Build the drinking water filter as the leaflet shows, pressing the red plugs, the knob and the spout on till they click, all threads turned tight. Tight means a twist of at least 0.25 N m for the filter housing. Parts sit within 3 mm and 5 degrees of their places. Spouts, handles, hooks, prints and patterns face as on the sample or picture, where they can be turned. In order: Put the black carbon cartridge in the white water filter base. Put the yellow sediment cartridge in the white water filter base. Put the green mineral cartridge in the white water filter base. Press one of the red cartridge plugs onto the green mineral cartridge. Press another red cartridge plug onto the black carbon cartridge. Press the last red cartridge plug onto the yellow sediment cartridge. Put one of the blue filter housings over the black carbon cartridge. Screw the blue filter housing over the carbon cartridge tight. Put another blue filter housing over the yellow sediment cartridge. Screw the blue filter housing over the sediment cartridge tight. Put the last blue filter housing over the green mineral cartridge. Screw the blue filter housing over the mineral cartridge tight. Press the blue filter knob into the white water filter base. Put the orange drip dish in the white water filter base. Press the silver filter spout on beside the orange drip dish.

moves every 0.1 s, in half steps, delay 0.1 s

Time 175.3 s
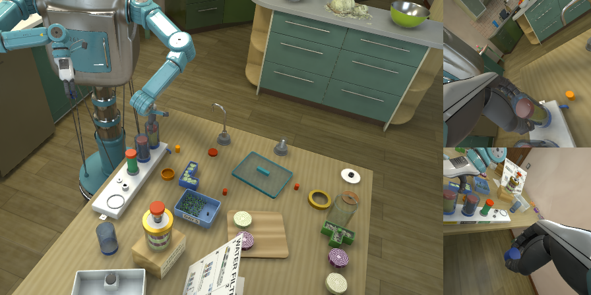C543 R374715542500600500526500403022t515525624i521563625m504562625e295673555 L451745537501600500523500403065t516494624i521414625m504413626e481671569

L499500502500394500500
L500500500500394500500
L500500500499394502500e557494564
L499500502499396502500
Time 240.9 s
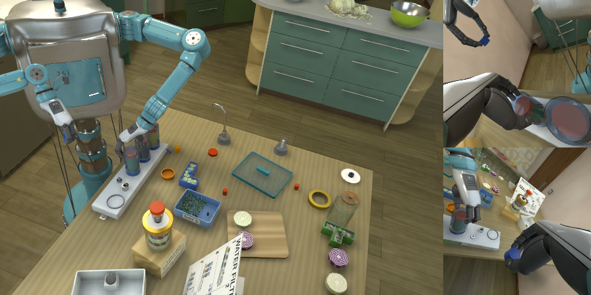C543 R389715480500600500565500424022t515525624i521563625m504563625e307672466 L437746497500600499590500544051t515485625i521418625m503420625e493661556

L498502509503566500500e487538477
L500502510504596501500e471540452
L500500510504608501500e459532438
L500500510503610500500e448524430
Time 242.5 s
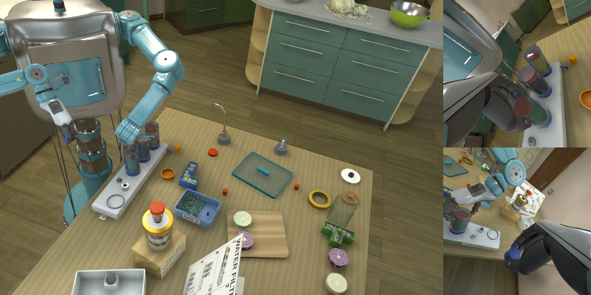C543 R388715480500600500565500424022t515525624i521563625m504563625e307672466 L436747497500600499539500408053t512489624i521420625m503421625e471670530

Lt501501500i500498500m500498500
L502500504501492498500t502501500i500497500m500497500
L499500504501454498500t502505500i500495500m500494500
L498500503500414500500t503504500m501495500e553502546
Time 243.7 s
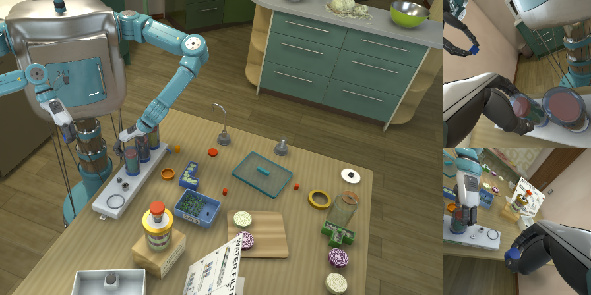C543 R389715480500600500565500424022t515525624i521563625m504562625e306672466 L437747498501600501594498533064t515493624i521414625m504414625e493663555

L498500499500476503500
L500500500500482500500e495472494
L498500499500484500500
L498500499500484500500
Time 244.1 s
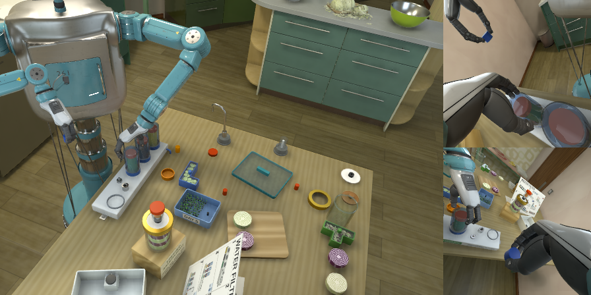C543 R389715480500600500565500424022t515525624i521563625m504562625e307672466 L436747498500600501583500556065t515493624i521414625m504414625e492656555

L500502500500482500500
L501500498498482499500e477452474
L499500502500484500500
L499500504503484500500e489482489
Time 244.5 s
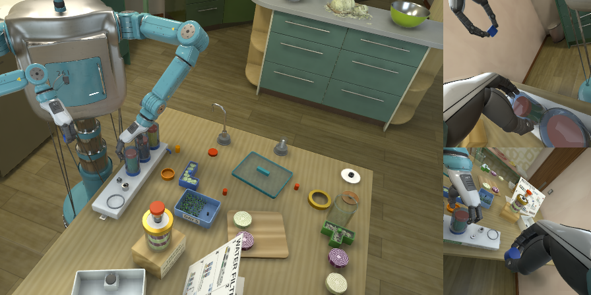C543 R388715480500600500565500424022t515525624i521563625m504562625e307672466 L436747498500600500575500566065t515493624i521414625m504414625e488648550

L499498502502482501500e504500505
L498500499500480500500e517520518
R500500500 L498502499500476500500
L498500499500450500500e540582553
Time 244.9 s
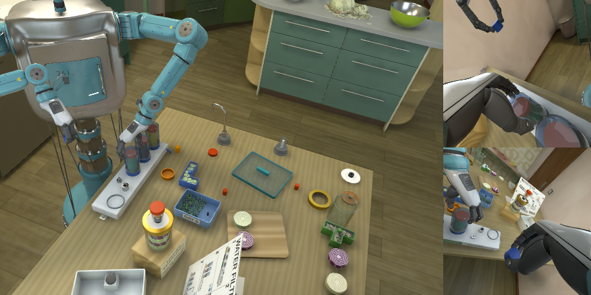C543 R388715480500600500565500424022t515525624i521563625m504562625e307672466 L436747498500600501566499576065t515493624i521414625m504414625e491652554

L501502498501418498500e534604551
Rt500515496m501495498 L505498496498396499500
L504496495497388498500e488574483
L501498496497388498500
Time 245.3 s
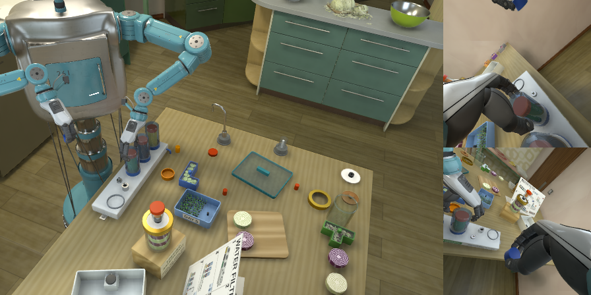C543 R388715480500600500565500424022t515525624i521563625m504562625e307672466 L436747498500600502510498599065t515493624i521414625m504414625e494671558

L501500496498388499500e453550430
L501502498500388500500e442540422
L502502501501388498500e432538422
L499502502502388497500e431534429
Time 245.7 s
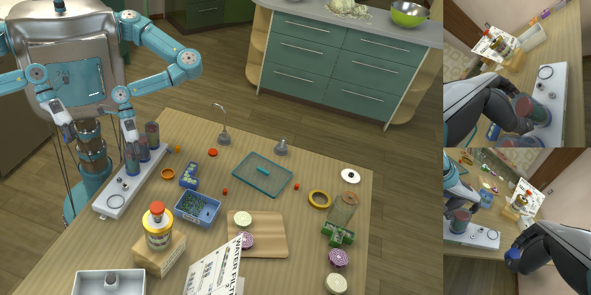C543 R388715480500600500565500424022t515525624i521563625m504562625e307672466 L437747497499600500434499575065t515493624i521413625m504414625e483680544

L499502502502392497500e433508433
L499500502501426498500e454490452
L500498500500470497500
L500500500501494498500
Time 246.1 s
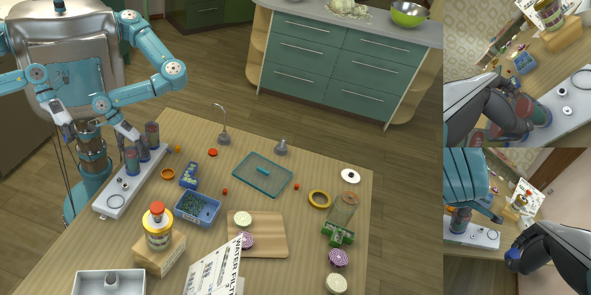C543 R388715480500600500565500424022t515525624i521563625m504562625e307672466 L437747497500600500402500521065t515493624i521413625m504414625e474681534

hold
Lt500498500i500502500m500502500
L500502500500504500500t500492500i500507500m500507500
L500500500500508500500t500494500m500507500
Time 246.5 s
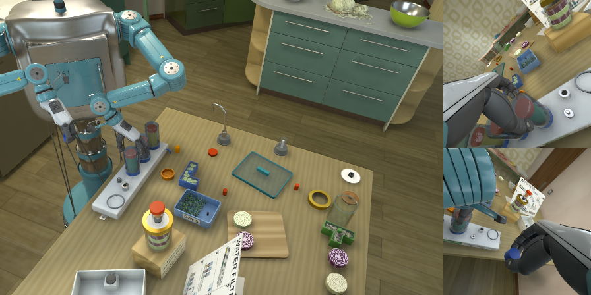C543 R388715480500600500565500424022t515525624i521563625m504562625e307672466 L437747497500600500402500520062t515492624i521415625m504415625e474681534

L500500500500510500500t500494500i500503500m500501500
L502500501500512500500t501486499i500506500m500501500
L500500500500542500500t501476497i500512499m500504499
L500500500500580500500t501475496i500514498m500506499e539462528
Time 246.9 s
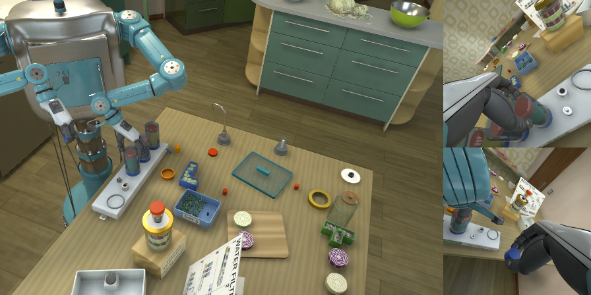C543 R388715480500600500565500424022t515525624i521563625m504562625e307672466 L436747497500600500404500527054t516488624i521419625m504419625e474680535

L503500500500602500500t501473495i500519497m500509499
L500500500500608503500e563446559
L499500502500610503500t502473495
L499500502500610500500t502473494m500508498e554450570
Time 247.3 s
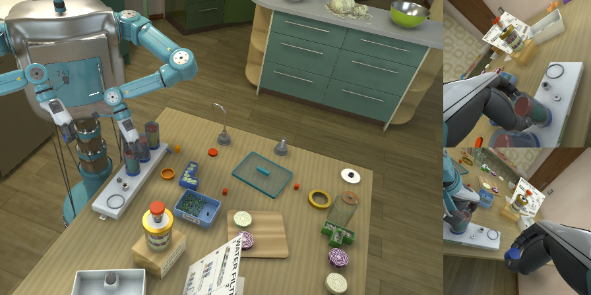C543 R388715480500600500565500424022t515525624i521563625m504562625e307672466 L436747497500600501449499586051t515486624i521420626m504421625e488669547

L498500503500610500500
L496502505502610501500e533464559
L495502506503612502500
L495502509502610504500
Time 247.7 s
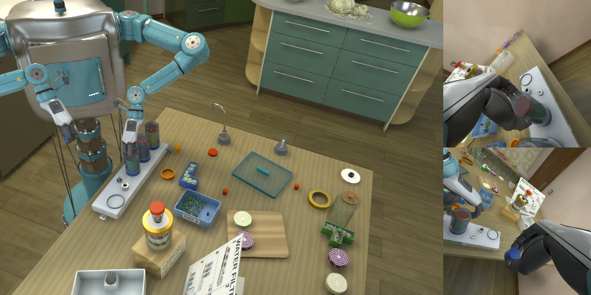C543 R388715480500600500565500424022t515525624i521563625m504562625e306672466 L436747497501600501516499599051t515485624i521419626m504420625e494663556

L497500508500578503500e463414453
L499500504502540501500t506475495i499521496m501511498e468450463
L498500506503522500500e483476482
L498500506502518501500e492490491
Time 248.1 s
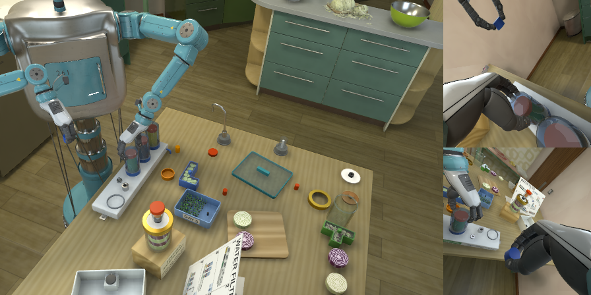C543 R388715480500600500565500424022t515525624i521563625m504562625e307672466 L436747497500600500568500573051t513485624i520419625m503419625e488648550

L499500504500516500500e498502499
L499500504501516498500
Rt501516496m500496499 L497500508501516498500e518532519
L497500508502518501500e518536516
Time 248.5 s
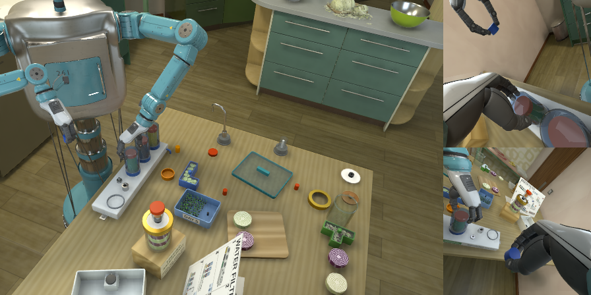C543 R388715480500600500565500424022t515525624i521563625m504562625e306672466 L437747497501600500576500566051t515485624i520419625m504420625e489649551

L497500508502518501500e515536519
L497500508502516501500
L497500508502516501500
L497500508503518500500
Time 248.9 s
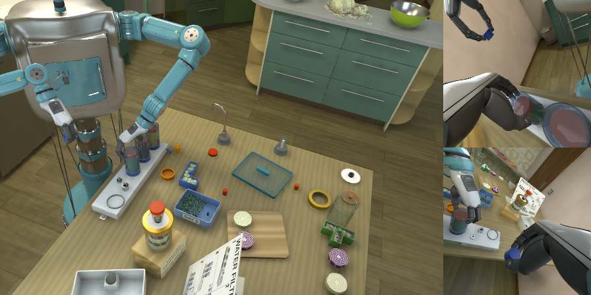C543 R388715480500600500565500424022t515525624i521563625m504563625e306672466 L436747497500600499584500555051t514485624i520419625m503420625e493658555

L499500507503518500500
L499500507503538500500
L498500509502570501500
L500500510502594501500e478544463
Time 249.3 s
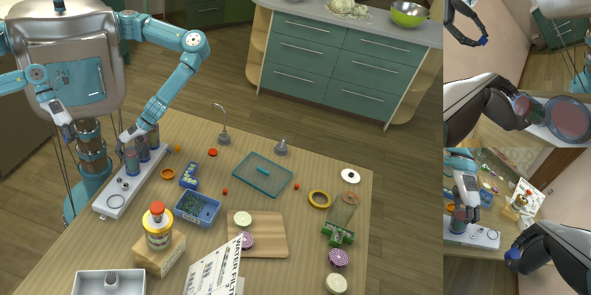C543 R388715480500600500565500424022t515525624i521563625m504563625e306672466 L436747497501600500591499540051t514485624i520419625m503420625e493662556

L500500510502604501500e463528441
L501500508503608500500e450520428
L501500508503610500500
L503500510503612500500e435508427
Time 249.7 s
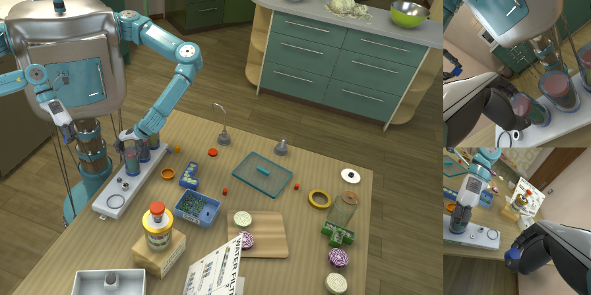C543 R388715480500600500565500424022t515525624i521563625m504563625e307672466 L436747497500600499592500461051t513486624i520419625m503420625e483671541

L504500508503610500500e433500433
L504500508503590500500t506472494i501518497m501508498e447498454
L505500509502550497500
hold
